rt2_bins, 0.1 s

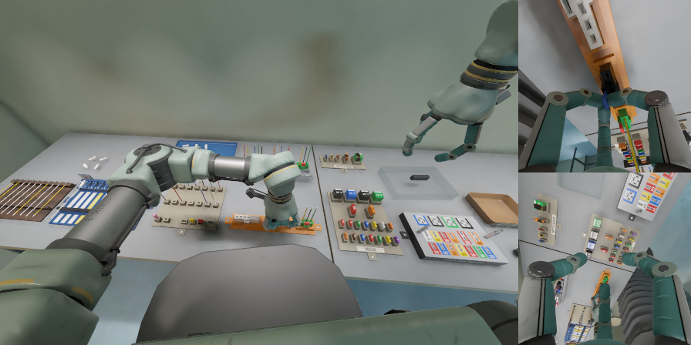R 394 -427 289, 0 0 -100, -93 36 0, 58, tips 0 -37 146, 32 19 147, -32 18 147. L 352 -99 47, -3 -9 -100, 100 0 -3, 4, tips 0 12 131, 7 -4 132, -8 -5 131. Base. Camera 103 -10 567, 67 -6 -74, -9 -100 0

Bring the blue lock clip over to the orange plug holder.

0 128 128 128 128 128 128 151 128 128 128 128 128 128 128 128 128 128 128 126 128 128 128 255 128 128 128 127 129 127 129 130 127 128 128 128
